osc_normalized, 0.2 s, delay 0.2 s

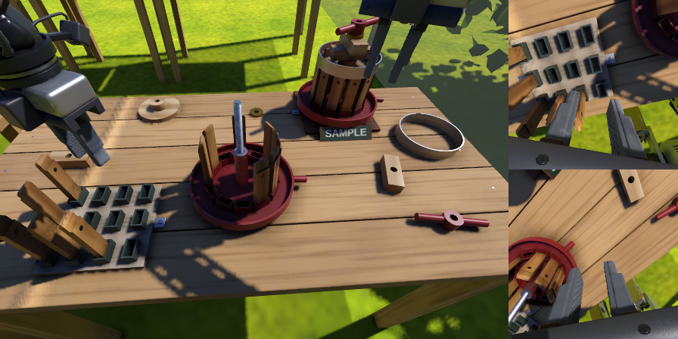R 459 -220 288, -1 1 -100, -49 -87 0, 25. L 383 223 215, 0 0 -100, -46 -89 0, 32. Base. Head -3 49. Camera 118 -5 467, 65 -4 -76, -6 -100 0

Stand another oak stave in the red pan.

[0.000, 0.000, 0.000, 0.000, 0.000, 0.000, 0.54, -0.111, 0.160, -0.083, 0.011, 0.007, 0.221, 0.42, 0.000, 0.000, 0.000, 0.000, 0.000]
